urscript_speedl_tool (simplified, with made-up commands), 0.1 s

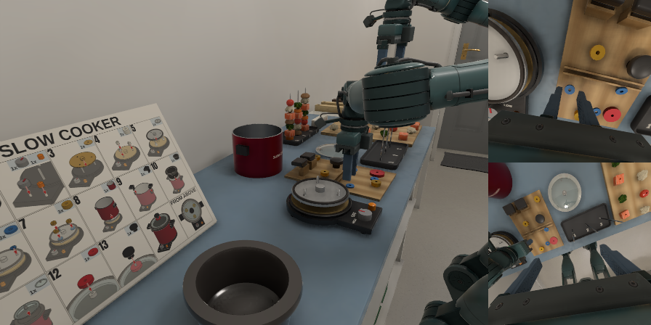R 404 113 897, 0 100 0, 70 0 71, 110. L 264 352 740, 0 100 -2, 59 1 81, 29. Base. Camera 399, -2 38 92, 100 4 0

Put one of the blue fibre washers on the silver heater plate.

right: speedl(in_tool([0.000, 0.000, 0.000, 0.00, 0.00, 0.00]), a=5)
right: rq_move(0)
left: speedl(in_tool([-0.001, 0.004, 0.007, 0.00, 0.00, 0.00]), a=5)
left: rq_move(188)
set_base([0.000, 0.000, 0.00])
